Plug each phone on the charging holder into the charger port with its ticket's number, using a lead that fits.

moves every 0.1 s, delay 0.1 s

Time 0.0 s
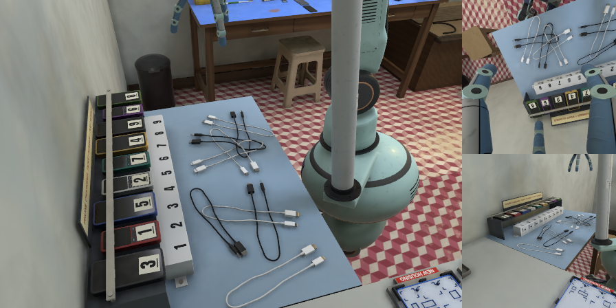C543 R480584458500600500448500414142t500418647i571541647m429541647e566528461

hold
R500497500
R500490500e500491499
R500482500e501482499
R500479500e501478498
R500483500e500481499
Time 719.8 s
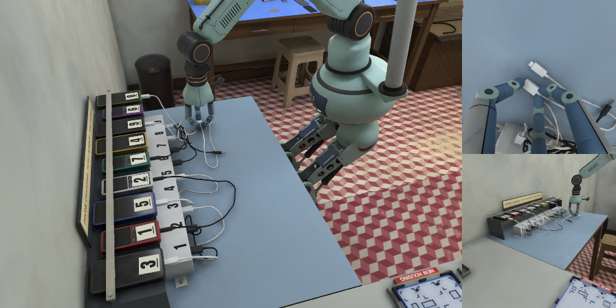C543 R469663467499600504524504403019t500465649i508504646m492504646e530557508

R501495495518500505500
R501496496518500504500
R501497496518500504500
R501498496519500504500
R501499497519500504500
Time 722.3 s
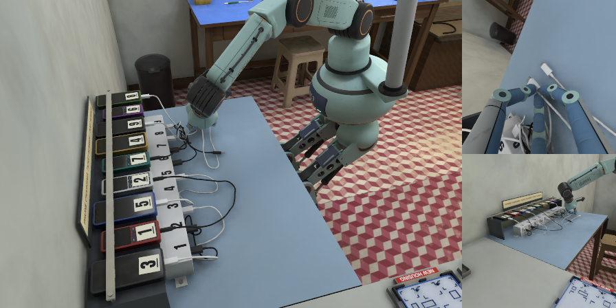C543 R469660465484575564518566427006t500485646i508504647m492504647e532580485

Rt500496501i489496494m511496494
Rt500502501i489499495m512500495
hold
R501497500500498500500
R504489500500491500500
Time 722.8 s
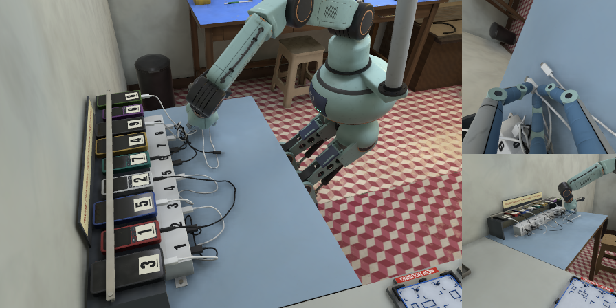C543 R469660465484575564518566427008t500480647i507501646m492501646e532580485

R506482500501486500500
R508479499501484500500
R508481498501485500500
R508482496501485500500
R508484494501484500500
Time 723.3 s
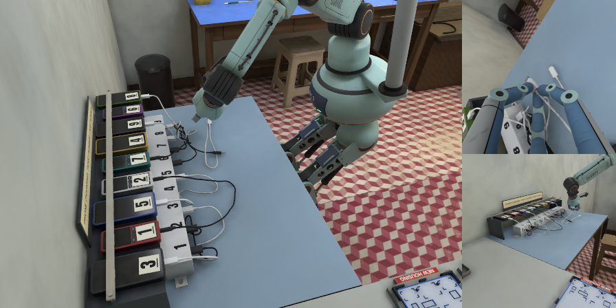C543 R472651465469574560534567434007t500481648i507502646m492502646e538566489

R508485492501484501500
R508486491501485501500
R508487489500485500500
R509488488500484500500
R509489487501484501500
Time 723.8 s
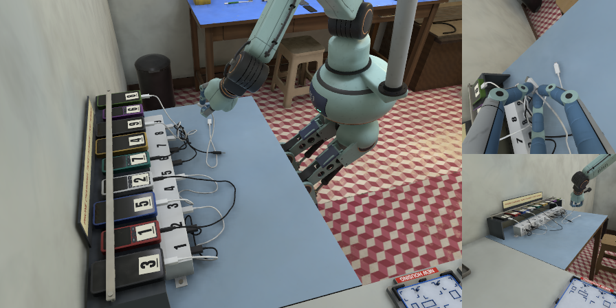C543 R476643460453573549551568448007t500481648i507502646m492502646e546554492

R509490486501484501500
R509491486500485501500
R509491486500485501500
R509492486500485501500
R509492485500485501500
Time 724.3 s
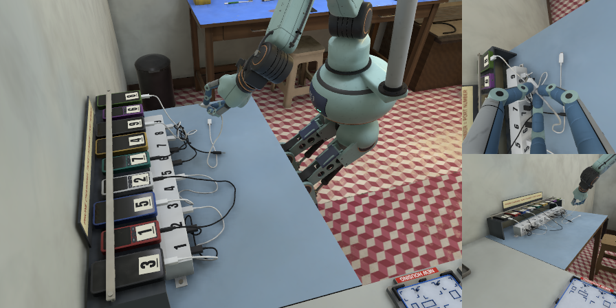C543 R480638452439571534562570465007t500481648i507502646m492502646e553547496

R509493485500485501500
R508494484500485501500
R508496483500485501500
R507498481500485501500
R505500477500484501500
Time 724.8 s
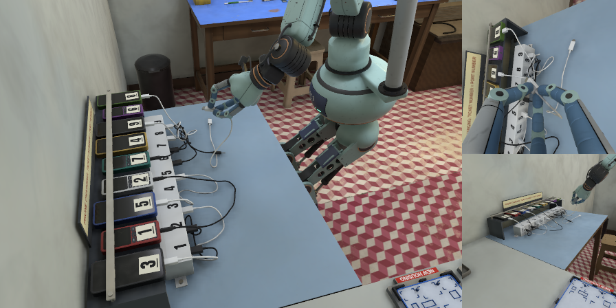C543 R485634443430570516568572484007t500481648i507502646m492502646e557542499

R503502473500484501500
R502506469500483501500
R499509465500482502500
R496513461499482502500
R493516461499485502500
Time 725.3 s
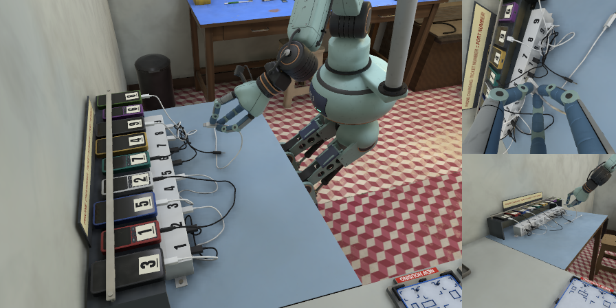C543 R486636427427568494568573506007t500481648i507502646m492502646e558543496

R488521464499489502500
R483524467499493502500
R478526472499497502500
R479525477499500502500
R488518484
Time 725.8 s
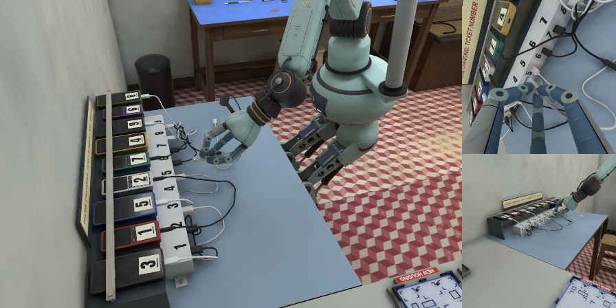C543 R480647408427565481563576517007t500481648i507502646m492502646e553556485

R496511488
R499508490
R499508490
R500508490
R500507489
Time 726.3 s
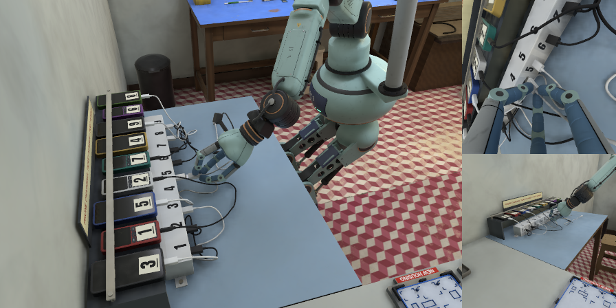C543 R476654401426565481562576516007t500481648i507502646m492502646e551566479

R500507489
R499506489499499500500
R500506489499498500500
R500505490499498500500
hold
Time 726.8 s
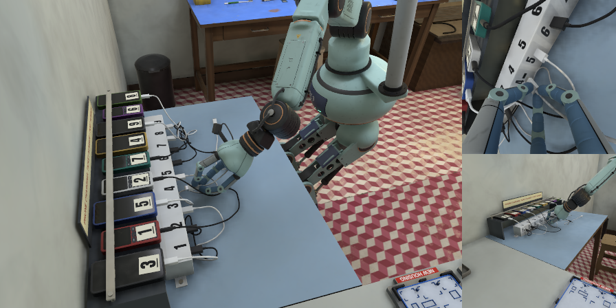C543 R476658395426565479562576517007t500481648i507502646m492502646e551572475

R500501499
hold
hold
R497501500498500499500
R494502500497500498500
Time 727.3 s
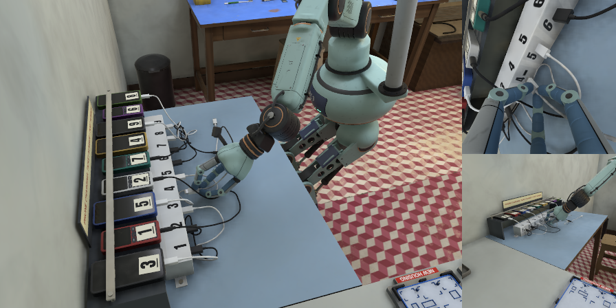C543 R476659393427565478562576517007t500481648i507502646m492502646e551573475

R492503500497500497500
R493503500497499497500
R495501499
hold
hold
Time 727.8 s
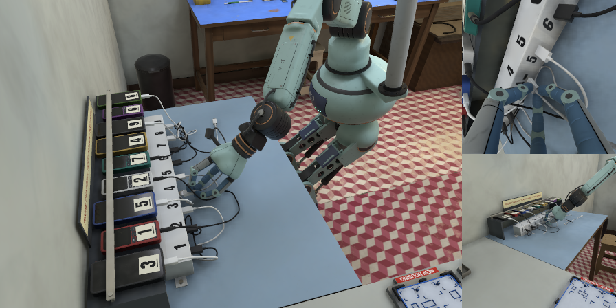C543 R473660393430566475565575514007t500481648i507502646m492502646e549573476

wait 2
R499499501
hold
R498499501
hold
R498500500
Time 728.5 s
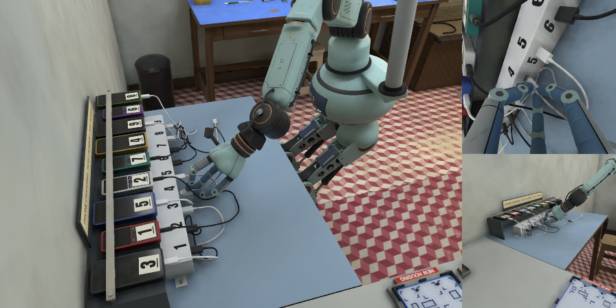C543 R473660393430566475565575514007t500481648i507502646m492502646e548573476

R497500499
hold
hold
Rt500505498i497501499m504501499
Rt500508498i495502499m506502499
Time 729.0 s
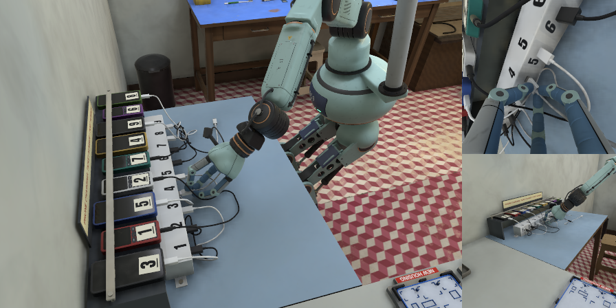C543 R472660393430566475565574514007t500481647i508503646m492503646e548573476

Rt500510497i492502498m507502498
Rt500509497i490500496m509500496
Rt500505498i489497495m511497494
Rt500500499i489495494m510495494
hold
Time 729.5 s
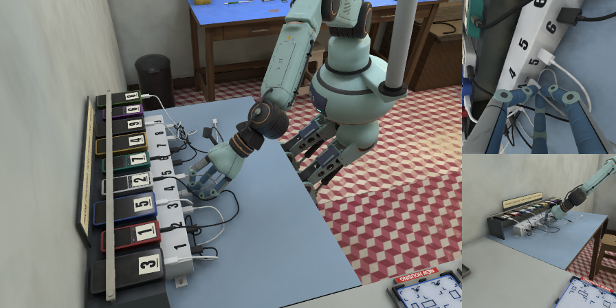C543 R472659393429566475565575514005t500489646i508507647m492507647e548573476

hold
R498500499
R498499499
hold
R498499500
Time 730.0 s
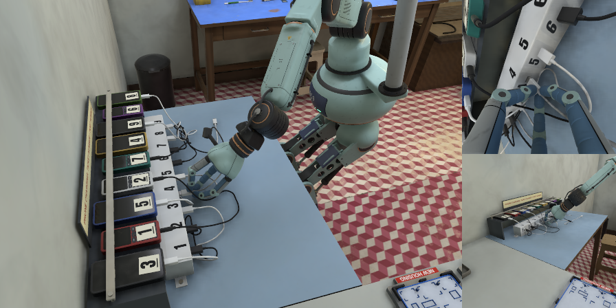C543 R472659393430566475565574514005t500487645i508505647m492505647e548574476

Rt500495502i496496497m504497497
Rt500493503i494494496m506495496
Rt500492504i492493495m508493495
Ri491493495
Rt500501500i491494494m509495495
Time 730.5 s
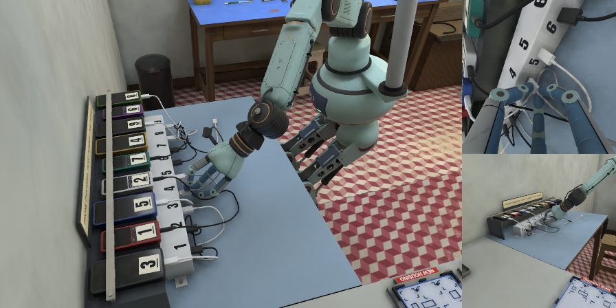C543 R472659393430567475565574514008t500480649i508503646m492503646e548574476

Rt500504498i490496494m510497495
hold
Rt500506497i497501499m503502499
Rt500508496i495502499m505502499
Rt500509495i492501498m507502498
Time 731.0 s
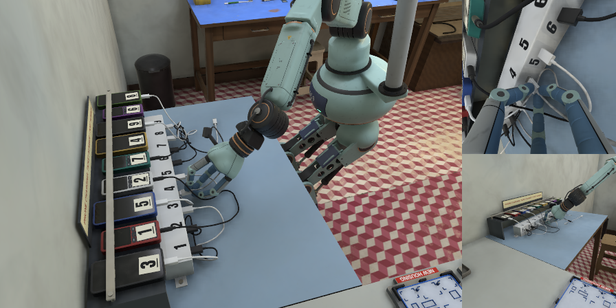C543 R472659393430566475565574514007t500484647i508504646m492504646e548573476

Ri490499497m509500497
Rt500502499i488496495m512496495
Rt500497503i486492493m514493494
hold
Rt500493503i493494493m507494493
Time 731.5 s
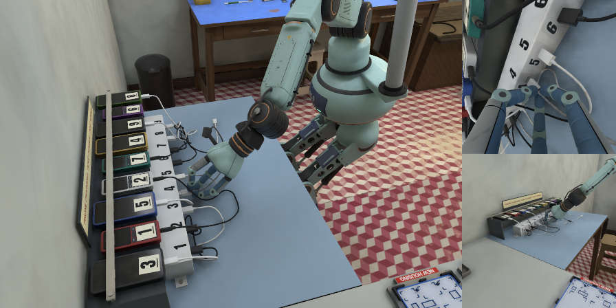C543 R472659393430566475565574514004t500488645i508505648m493505648e548574476

Rt500491503i492495493m507495493
Rt500490503
Rt500494502i492497495m508498496
Rt500501500
Rt500505498i492498496
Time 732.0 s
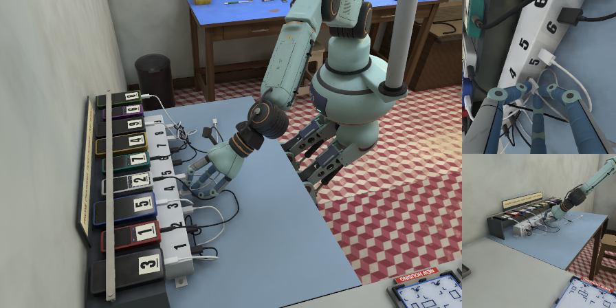C543 R472659393430566475565574514010t500478649i508503645m492503645e548574476

Rt500506498
hold
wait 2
R497499499
R496499498
R494499498
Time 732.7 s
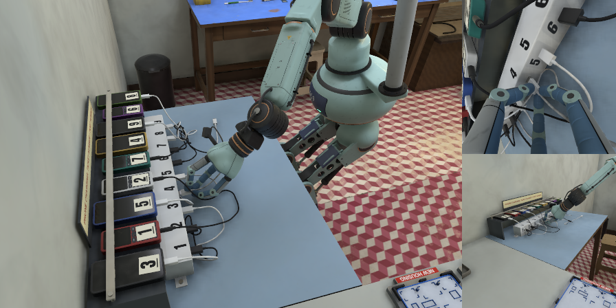C543 R471659393430566475565574514007t500483647i508504645m493504645e548574476

R494500498
R494500499t500501500
hold
Rm507495496
hold
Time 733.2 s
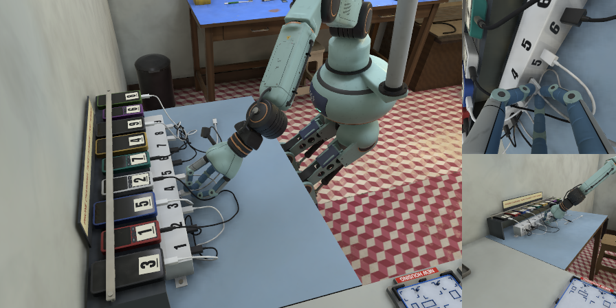C543 R471659392430567475566574514007t500485647i508506646m493506646e548574476

hold
R494500499
R492500498
R491500498
R491500498
R490501498
R489501498
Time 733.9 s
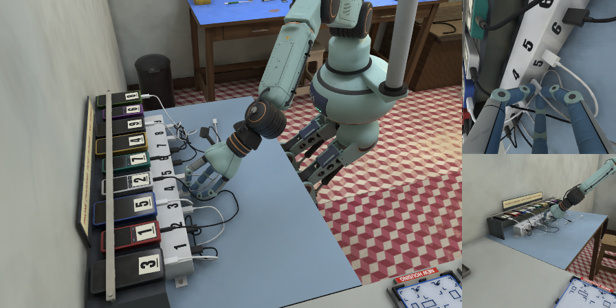C543 R470658392430567475566574514009t500485647i508508646m493508646e547575476

hold
hold
hold
R495501499
R496501500
R497502500
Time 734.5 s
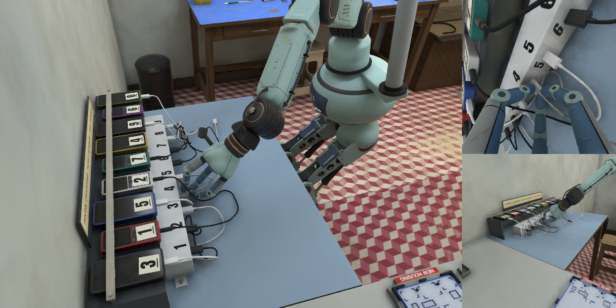C543 R469659392430567475566574514009t500485647i508508646m493507646e547576476

R499502500
R500502500
R501502501
R502502501
R502502501t500502498
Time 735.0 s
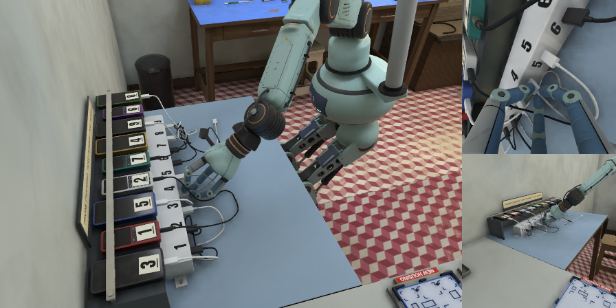C543 R470659392430566475565574514007t500483647i507504645m492504645e547575476

R502501501t500504498i492497495
Rt500506497i492497494m508498495
Rt500508497m508498495
Rt500510496m508497494
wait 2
Rt500494500i513509502m488509502
Rt500493500i515510503m486511503
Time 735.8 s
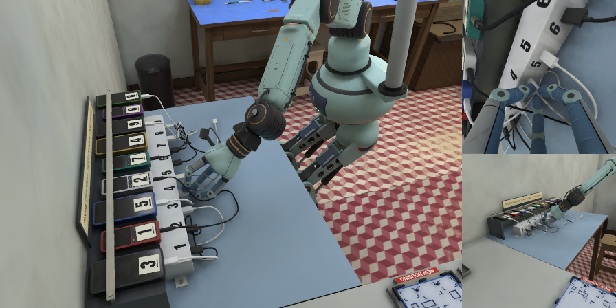C543 R470660392429566475565575514006t500484647i507503644m492503644e547575476

Rt500493500i516511503m486511503
Rt500497500i505503501
Rt500501500i499499500
R501500500
R502499500i497498500m501500500
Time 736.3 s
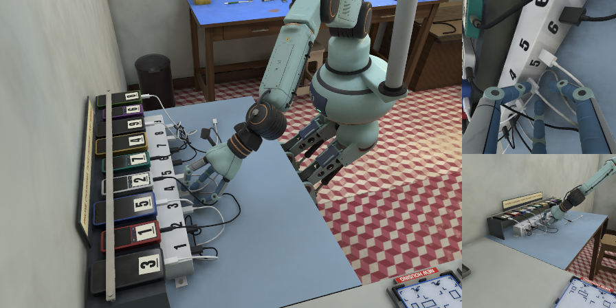C543 R471660393430566475565575514033t500477646i521512647m477514647e548575476

R502499500m502499500
R503496501
R505492503m503498499
R508486506m503498499
R510481509
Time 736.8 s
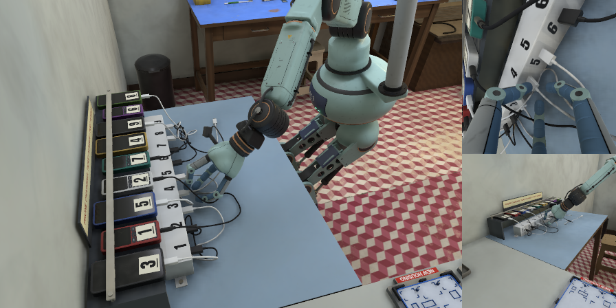C543 R472658393430566475565575514028t500479646i518510647m479513647e548572477

R511476515
R513473522m501499500
R515470525
R518469526
R514476520
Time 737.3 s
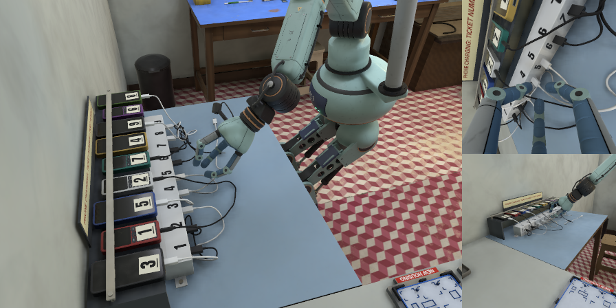C543 R479645402429566474565575514026t500479646i518510647m482511646e552556485

R507488510
hold
hold
hold
R500499503494509496500t500488500i511506500m489506500
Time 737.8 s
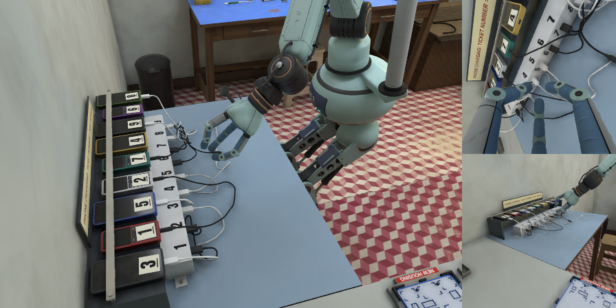C543 R482639408430566475565575514026t500479646i518510647m482511646e555549491

R499497506487518493500t500485500i513508500m487507500
R499496508483523491500
R499496510481527489500
R499497510481529489500
R499499510481530489500
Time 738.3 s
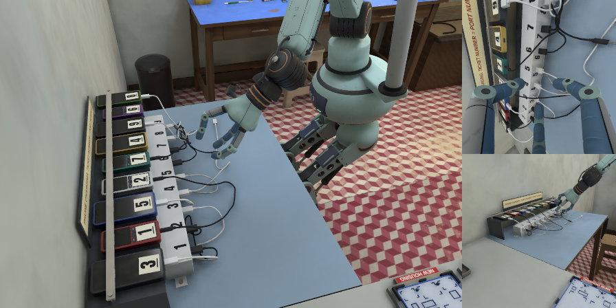C543 R482637411432571481573564475054t500464647i530518647m470517646e555549491

R499500509481530489500
R499499510481530490500
R499500510482530490500
R499501510483531490500
R498502510484531490500
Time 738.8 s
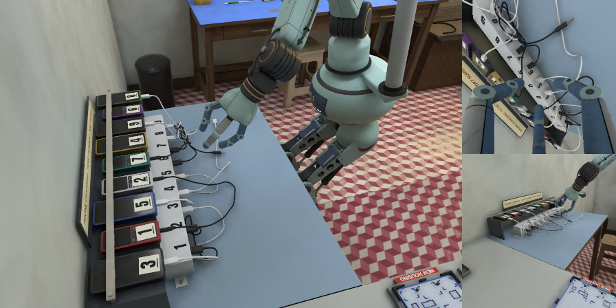C543 R482637417439579491552531420056t500464646i531518647m469518646e554549492

R498502510484531490500
R499503510484532490500
R499503510485532490500
R498504510486532490500
R498505510486533490500
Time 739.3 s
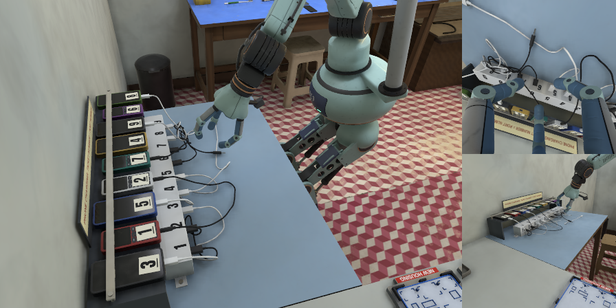C543 R481639423452588498499497400056t500464646i531518647m469518646e551550493

R498507511488533490500
R498508511489533490500
R498510511489534490500
R499510510490533490500
R498512511491534489500
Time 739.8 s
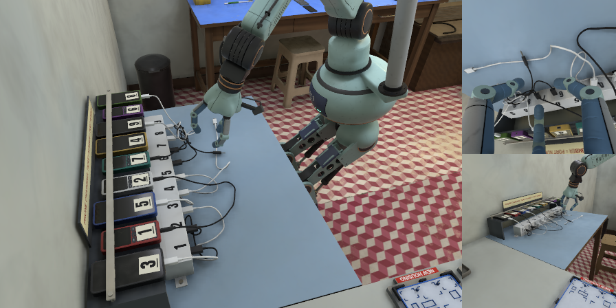C543 R481643428470595501439482423056t500464646i531518647m469518646e546552494

R498515511492534489500
R498520511494535488500
R498522510495533488500
R498525509497530489500
R498524508498524490500
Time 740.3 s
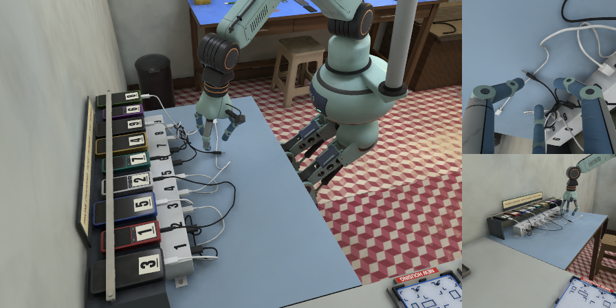C543 R481652434492600501403492478056t500464646i531518647m469518646e539559495

R499516504499514494500
hold
R501500500
hold
Rt500502500i493496500m506497501
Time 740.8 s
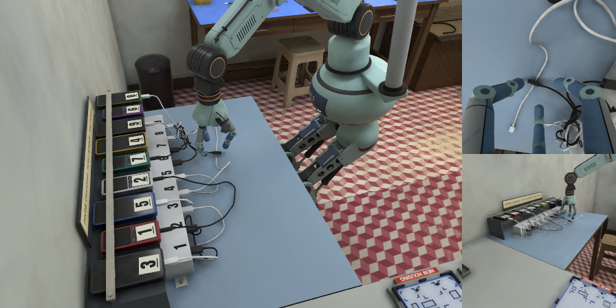C543 R480659436501600500400501501056t500464646i531518647m469518646e535563495

Ri496497501m504497501
Ri496497501m504497501
Ri496497501m504497501
Ri495497501m505498501
Ri495497501m505498501
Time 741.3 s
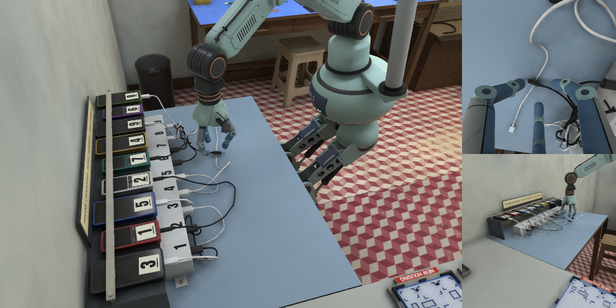C543 R480659436501600500400501501047t500466646i526515648m474515648e535563495

Ri494497500m506497500
Ri493496499m506496499
Ri492496498m507496499
Ri493496498m507496498
Ri495497499m506496499
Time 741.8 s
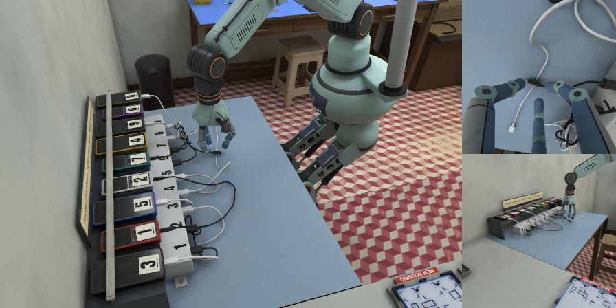C543 R480659436501600500400501501034t500466646i517510648m482510648e535563495

hold
hold
R499502499500496497500
R498504498501491494500
R497506498501489494500
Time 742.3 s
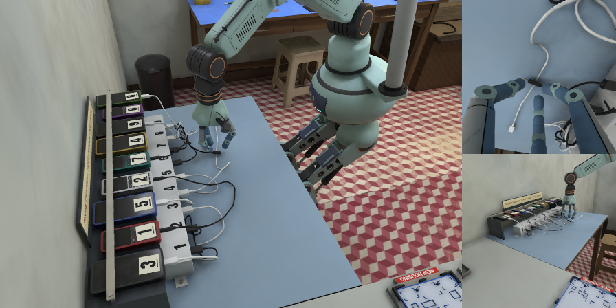C543 R481659436503600500400503498025t500466646i512507647m488507647e534564494

R498506498500489494500
R499505498500489493500
R499505497501490493500
R499506498501494496500
R500506499
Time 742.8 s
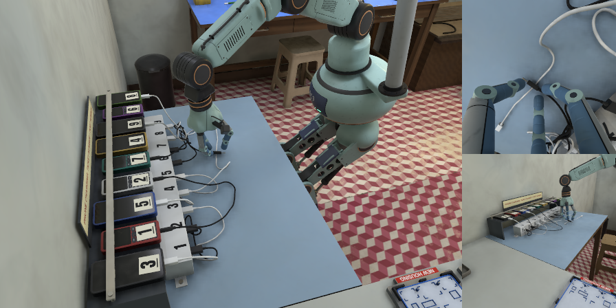C543 R480662435515599503404515478025t500466646i512507647m488507647e530575491

R500504500
hold
hold
R500501500
hold
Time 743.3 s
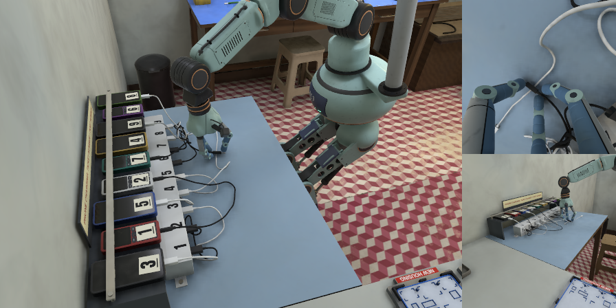C543 R480664435516599504404516477025t500466646i512507647m488507647e529577490

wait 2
Ri494497499m506497499
hold
Ri494497498
Ri495497498m505498498
Ri493496497m508497497
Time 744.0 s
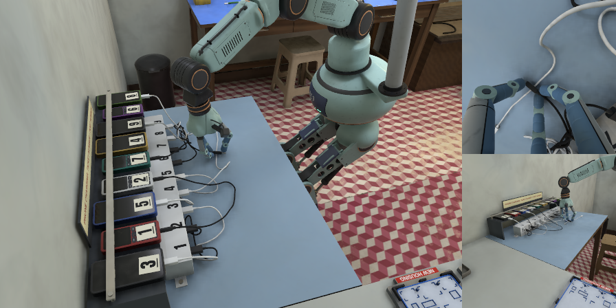C543 R480664435516599504404516477020t500466646i509505647m491504647e529577490

Ri492496497m510497495
Ri491497496m511498494
Ri489498495m512499494
Ri488499494m513500494
hold
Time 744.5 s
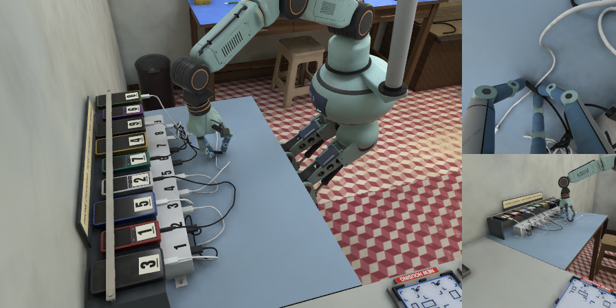C543 R480664435516599504404516477017t500466646i508503647m493502646e529577490

hold
R500497500501500497500
R500495500501500493500
R499494500502500490500
R498494499503500488500
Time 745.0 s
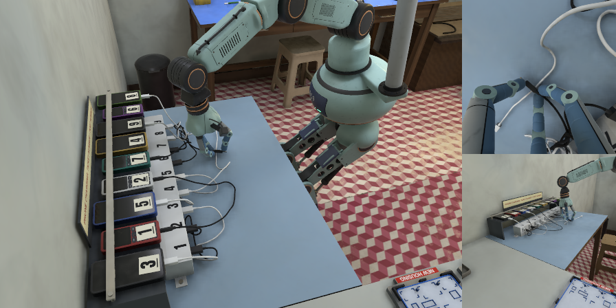C543 R480663435520598505405521477017t500466646i508503646m494503646e528580490

R499494499502500488500
R502497501501500492500
R502499502501500496500
hold
hold
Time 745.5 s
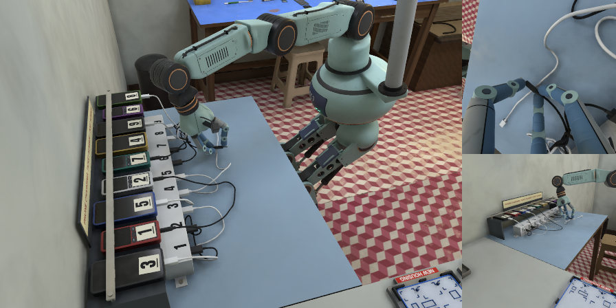C543 R480660435535593508409536478017t500466646i508503646m494503646e524603487

hold
R501496500500500501500
R503493501500500502500
R504492502500499503500
R504494501499499503500
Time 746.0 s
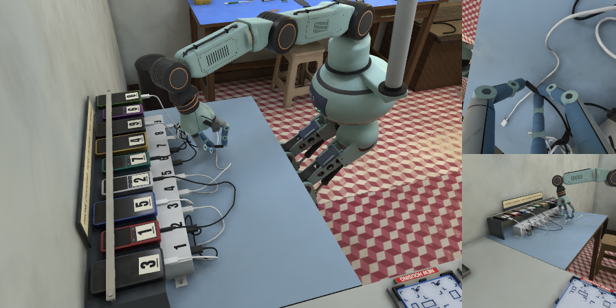C543 R481659435534594508409535479017t500466646i508503646m494503646e524597487

R503496500499500502500
hold
hold
hold
Rt500505503i496500498m502501500
